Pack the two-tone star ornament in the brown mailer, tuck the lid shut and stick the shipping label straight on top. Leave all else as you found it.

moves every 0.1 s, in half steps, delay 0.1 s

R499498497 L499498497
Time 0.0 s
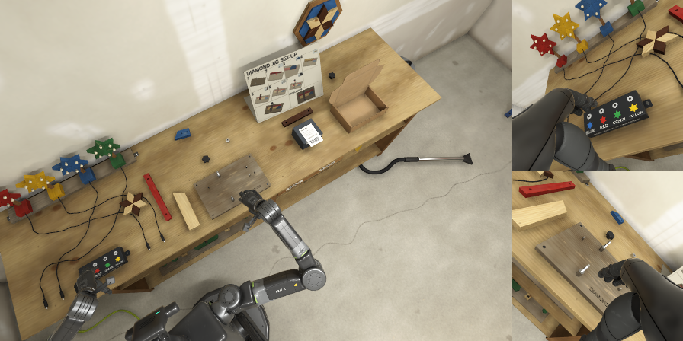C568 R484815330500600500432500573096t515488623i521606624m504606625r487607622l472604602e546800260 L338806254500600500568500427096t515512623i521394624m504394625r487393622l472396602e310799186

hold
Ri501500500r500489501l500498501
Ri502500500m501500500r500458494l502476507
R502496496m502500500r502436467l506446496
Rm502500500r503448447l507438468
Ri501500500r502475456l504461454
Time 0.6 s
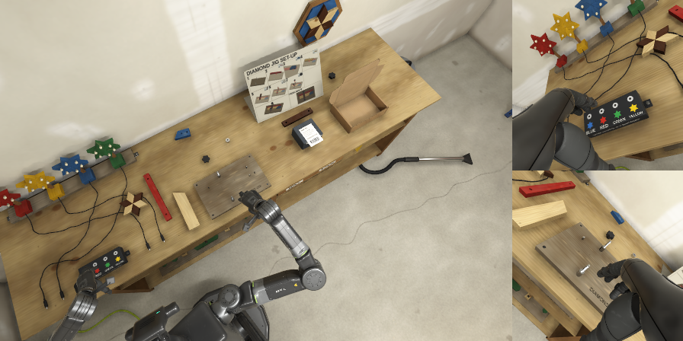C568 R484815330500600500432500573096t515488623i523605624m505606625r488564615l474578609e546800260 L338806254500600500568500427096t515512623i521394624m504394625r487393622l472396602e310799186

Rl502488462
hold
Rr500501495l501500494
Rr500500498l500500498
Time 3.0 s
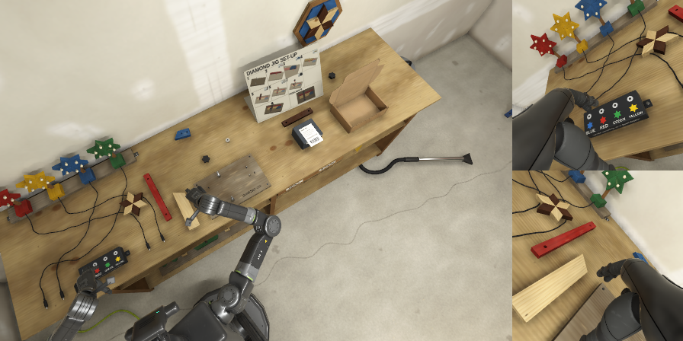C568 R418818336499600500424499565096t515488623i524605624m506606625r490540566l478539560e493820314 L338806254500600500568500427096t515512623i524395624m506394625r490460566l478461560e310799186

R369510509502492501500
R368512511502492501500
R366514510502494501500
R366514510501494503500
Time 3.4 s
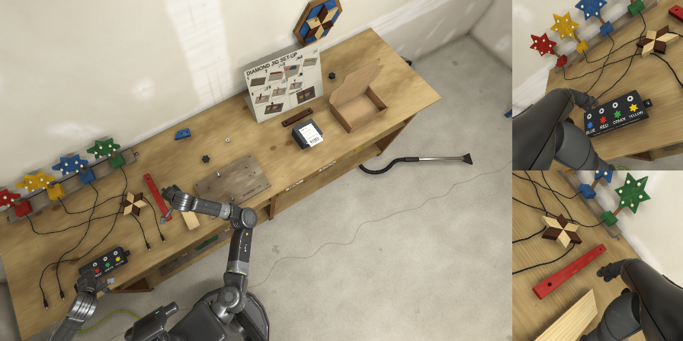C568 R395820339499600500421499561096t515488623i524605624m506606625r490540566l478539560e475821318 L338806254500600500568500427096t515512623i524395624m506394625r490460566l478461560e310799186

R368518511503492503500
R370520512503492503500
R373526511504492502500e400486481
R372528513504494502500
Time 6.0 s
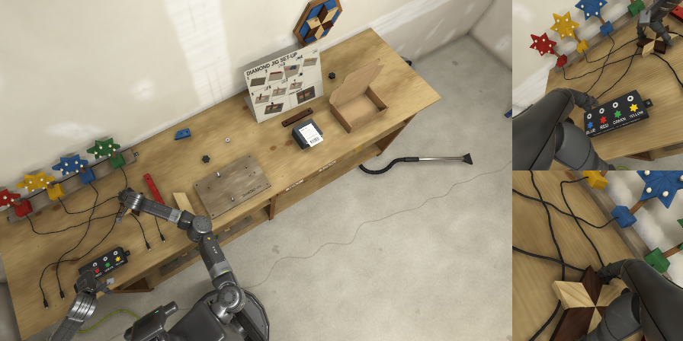C568 R336848345498600501414498552096t515488623i524605624m506606625r490540566l478539560e428825308 L337806254500600500568500427096t515512623i524395624m506394625r490460566l478461560e310799186

Rt500503501i500494501m500497500
Rt500508501i500489501m500492500
Rt500512501i500486501m500488500
Rt500511500i500494500m500488500
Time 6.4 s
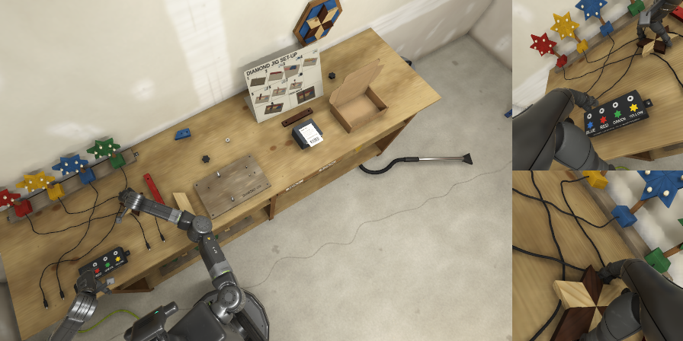C568 R336848345498600501414498552092t515493624i524597625m506601625r490540566l478539560e428825308 L337806254500600500568500427096t515512623i524395624m506394625r490460566l478461560e310799186

R503498497t500503501i500499500m500499500
Rt500511503i500496501m500497501r500500498l501500498
Rt500520503i500491502m500493501r500500497
Rt500523502i500489501m500491500l501500497
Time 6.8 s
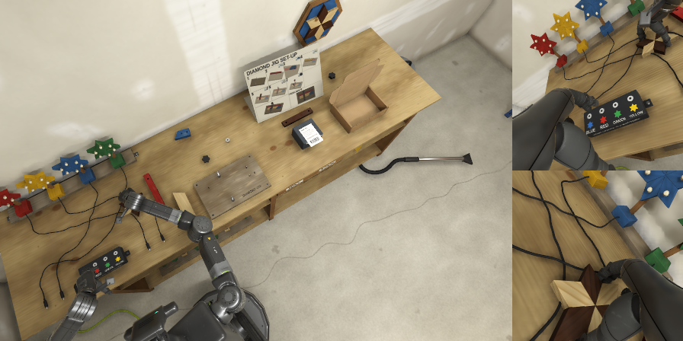C568 R336848344498600501414498552086t515496625i523595625m506598626r490540565l479539559e429825308 L338806254500600500568500427096t515512623i524395624m506394625r490460566l478461560e310799186

Ri500488501m499489500r500500497l501500497
Rr500500497
Rl501500498
Rr500500497l500500498
hold
Rr500501497l500500498
R501486498 L499492502502510505500e496494488
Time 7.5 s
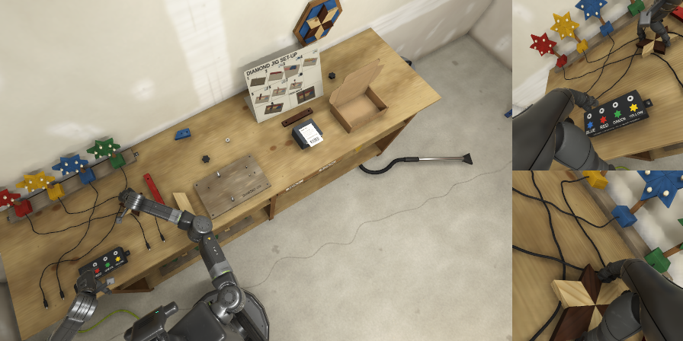C568 R336848344498600501414498552084t515497625i523595626m507598626r490540560l479539554e429825308 L337806254500600500568500427096t515512623i524395624m506394625r490460566l478461560e310799186

R501466498 L495486507507530516500e493482465
R506438491r500501498l500501499 L490480509508546523500e491474447
R517416479502502501500 L490476509509552525500e492486451
R527406466502504501500 L490478509509552525500e490506461
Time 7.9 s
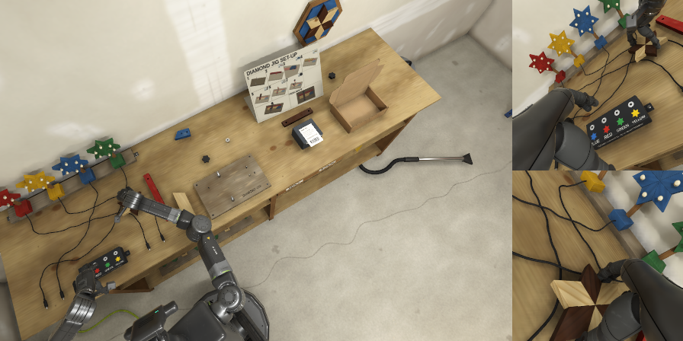C568 R336840344498600501414498552084t515497625i523595626m507598626r490541557l479540552e429820308 L335803256489599505549509414096t515512623i524395624m506394625r490460566l478461560e308795178

R536410454500506500500r499501499l500501499e518466514 L491480511509552525500
R544416445498508499500 L489480511509552525500
R553424433500512500500 L487478510511552526500e491532479
R561436425500514500500 L488478508511552526500e492538484
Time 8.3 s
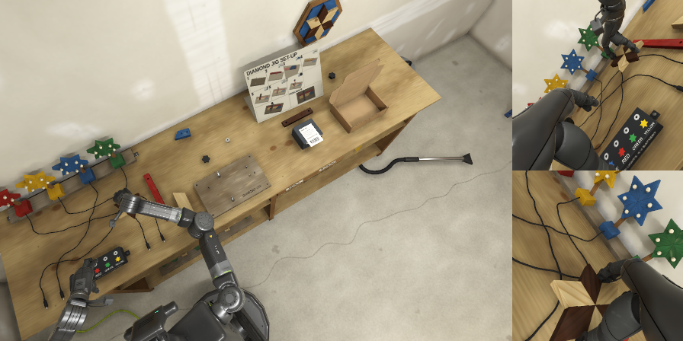C568 R343825336498600502417497555084t515497625i523595626m507598626r490542556l478541551e432815311 L333800259477596515517520403096t515512623i524395624m506394625r490460566l478461560e307797173

R565448419498516499500 L487480510511552526500e493534484
R567462415498516499500 L487480510509550525500e495522481
R568474411498518499500e534478512 L485480509508550527500e495522485
R565484414498516499500e542460513 L487480510509548525500e497520492
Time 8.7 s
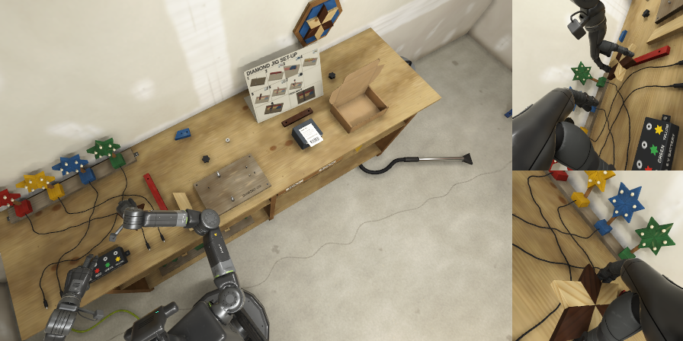C568 R355814320497600502423496564084t515497625i523595626m507598626r490542556l478541551e438813313 L330795261468589532477526406096t515512623i524395624m506394625r490460566l478461560e306803169

R562492422499516497500e543450511 L490482509508544523500
R549498438499512497500e532460506 L491488505506536517500
R534498460498510499500e518472503 L494490504504524512500
R520498478e510484502 L497494503501514507500
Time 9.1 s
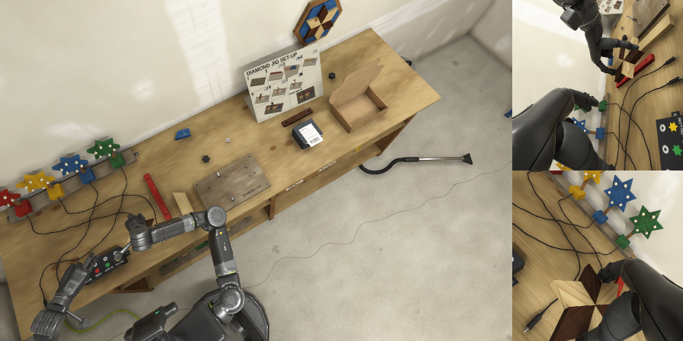C568 R367812304498600503430496572084t515497625i523595626m507598626r490542556l478541551e447805315 L327792264467582547446524419096t515512623i524395624m506394625r490460566l478461560e305806168

R508498490 L501496503501506503500
R504498495
R503498497
Rt502520501m498489500r500501500l500501500
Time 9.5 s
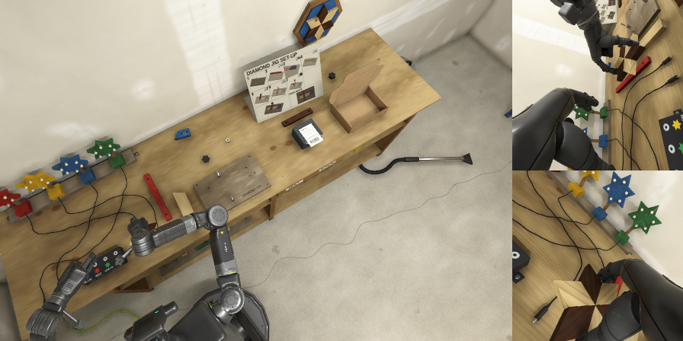C568 R369812302498600502432497573084t515497625i523595626m507598626r490542556l478541551e448803316 L326791265468581550440523423096t515512623i524395624m506394625r490460566l478461560e305807169

hold
hold
L503498497
L503496497
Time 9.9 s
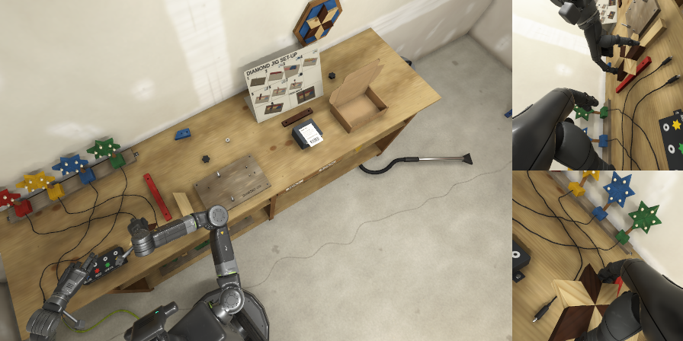C568 R369813301498600502432497573084t516497625i523595626m506598626r490543556l478542551e448803316 L326791264467581550441523423096t515512623i524395624m506394625r490460566l478461560e305807169

hold
Rt499521502m499490500
hold
hold
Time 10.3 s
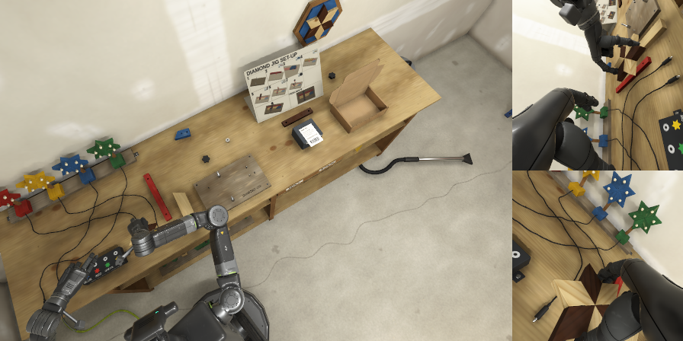C568 R369813301498600502432497573084t516497625i523595626m506598626r490543556l478542551e448803316 L327791264467581550441523423096t515512623i524395624m506394625r490460566l478461560e305807169

R500500500 L503500499
Re503496497 L503502499e503496493
Re509490495 Le505490487
R503498497e515482491 L501498498e509484482
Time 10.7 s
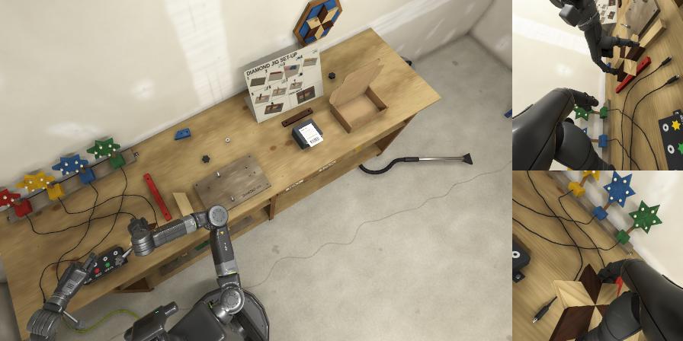C568 R369813302498600502432497573084t515497625i523595626m506598626r490543556l478542551e448803316 L327792264468581549441523423096t515512623i524395624m506394625r490460566l478461560e305807168

R503502497e516482492 Le510484480
Re517478490 Le511480479
R502500501e515480489 L503502499e512480481
Re515478489 L503498499e511478483
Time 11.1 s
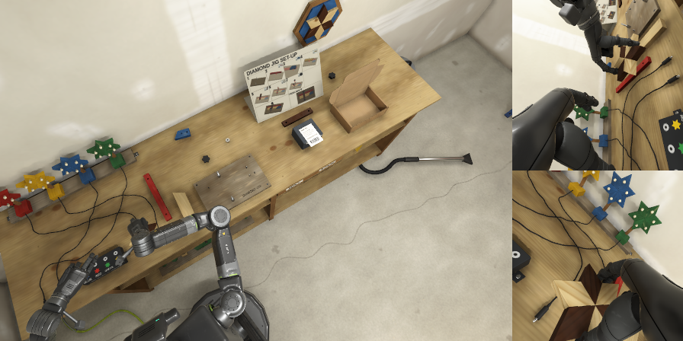C568 R369813301498600502432497573084t515497625i523595626m506598626r490543556l478542551e452799314 L327791264467581550441523423096t515512623i524395624m506394625r490460566l478461560e307803164

R503496499e513480490 L503496499e510480485
Re507486494 Le506486490
hold
hold
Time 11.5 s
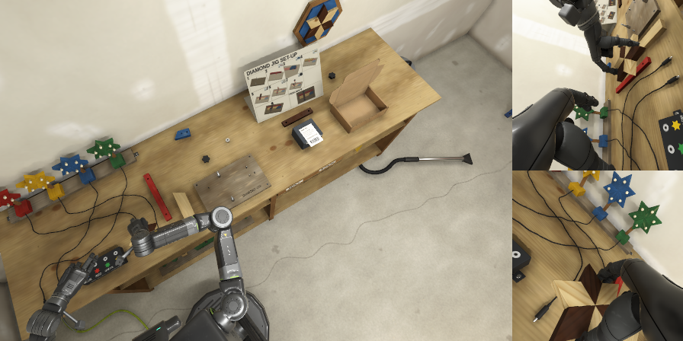C568 R369812301498600502432497573084t515497625i523595626m506598626r490543556l478542551e455795312 L327791264467580550441523423096t515512623i524395624m506394625r490460566l478461560e309798160

hold
hold
hold
hold
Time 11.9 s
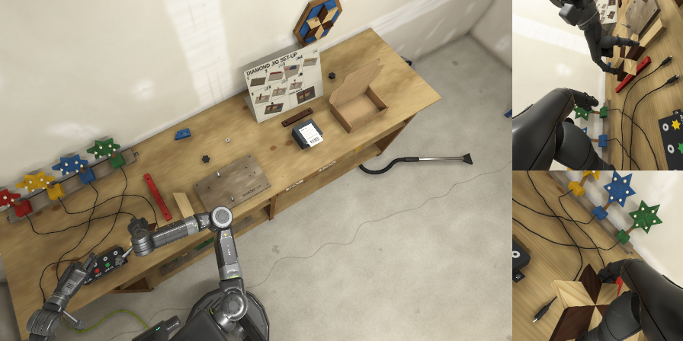C568 R369813301498600502432497573084t515497625i523595626m506598626r490543556l478542551e455795312 L327791264467581549441523423096t515512623i524395624m506394625r490460566l478461560e309798160

hold
B500498500
B499494499
B499490499
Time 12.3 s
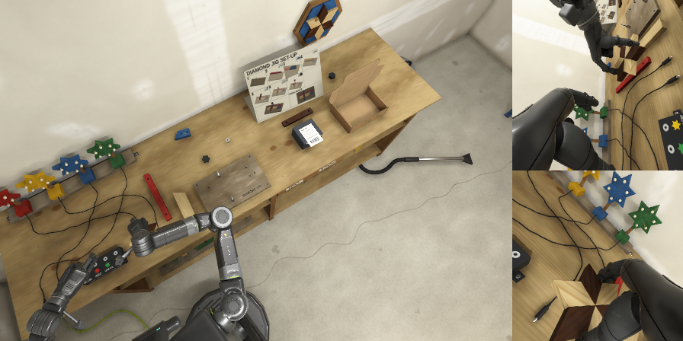C568 R369813301498600502432497573084t515497625i523595626m506598626r490543556l478542551e455795312 L327791264467581550441523423096t515512623i524395624m506394625r490460566l478461560e309798161

B499485499
B498481498
Rt499520501i501488501 B498477498
B498473498
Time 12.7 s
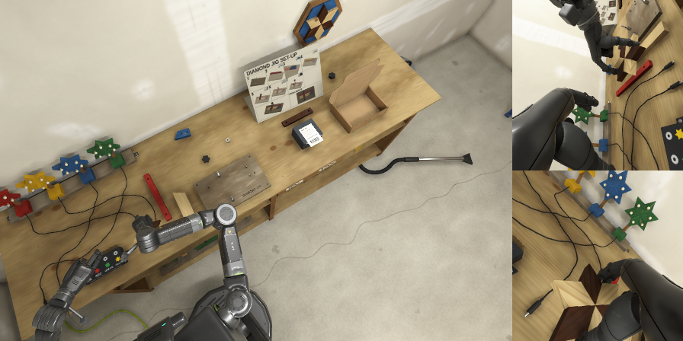C568 R376813306498600502432497574084t515497625i523595626m506598626r490543556l478542551e463795317 L333791269468581550440523423096t515512623i524395624m506394625r490460566l478461560e316798167

B497468497
B497465496
B497462496
B496458497
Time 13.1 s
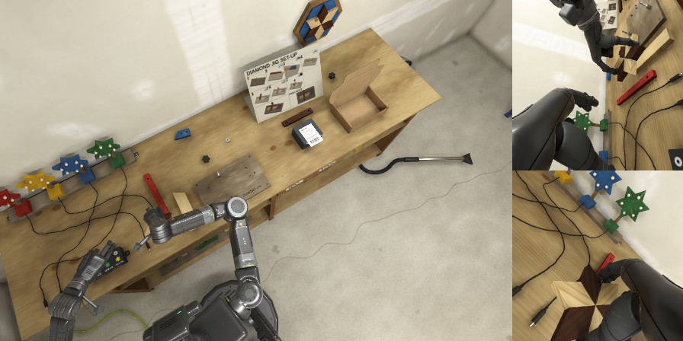C568 R386813314498600502433497574084t514497625i523595626m506598626r490543556l478542551e472795324 L343791277468581550440523424096t515512623i524395624m506394625r490460566l478461560e324798174

Rt501520502 B495454496
B495451495
B496447495
B495444495
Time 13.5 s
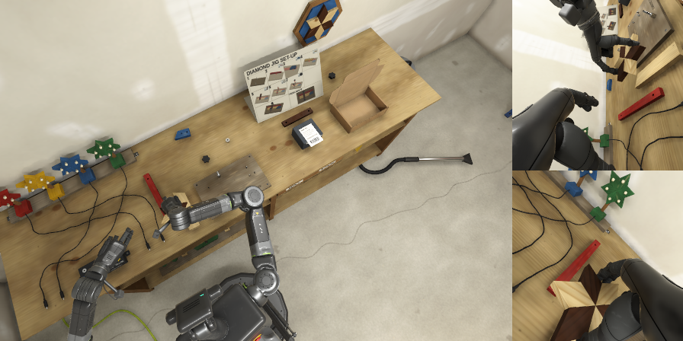C568 R406812328498600502434497575084t514497625i523595626m506598626r490543556l478542551e494795339 L362791292469581550439523425096t515512623i524395624m506394625r490460566l478461560e344798191

B495441495
B495439494
B494436494
Rt502520502m498490500 B494434494
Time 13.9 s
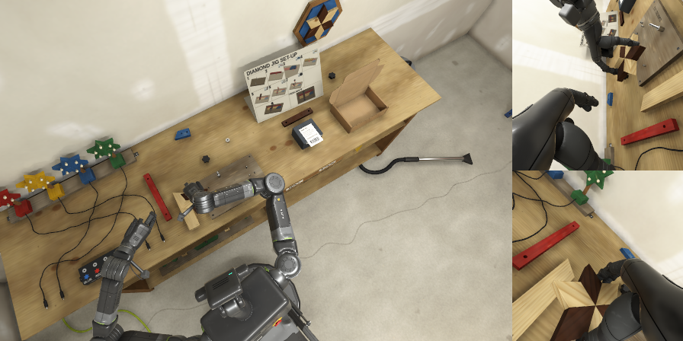C568 R425813343498600502435497576084t514497625i523595626m506598626r490543556l478542551e511795350 L381791307470581551437523426096t515512623i524395624m506394625r490460566l478461560e360798204

B494433494
B494430494
B493429493
B493427493
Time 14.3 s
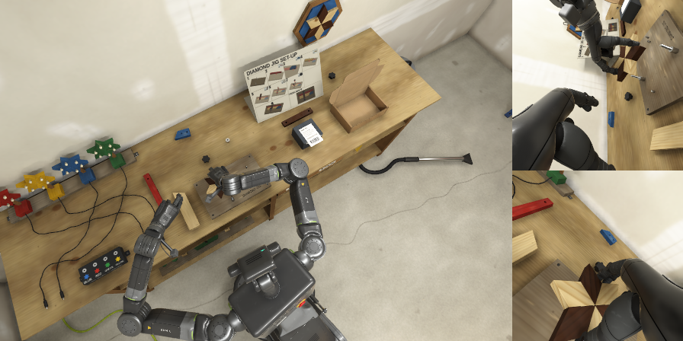C568 R452813361498600502436497577085t515497625i523595626m506598626r490543556l478542551e538795367 L407791326470581551436523427096t515512623i524395624m506394625r490460566l478461560e383798224

B493426493
B493426493
B493424493
B493424493
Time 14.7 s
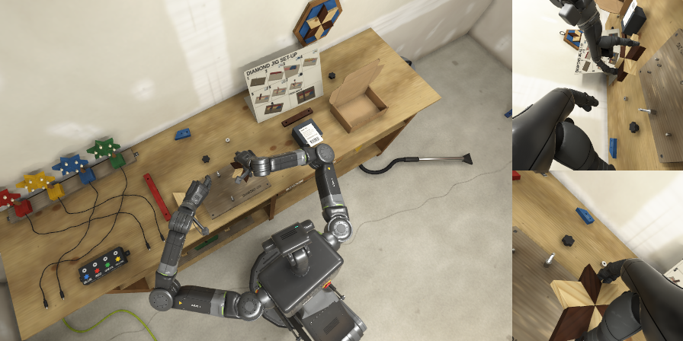C568 R485813382498600502438497579085t515497625i523595626m506598626r490543556l478542551e575795388 L439791349472581552434523428096t515512623i524395624m506394625r490460566l478461560e416798250

B493424493
B493425493
B493424493
B493424493
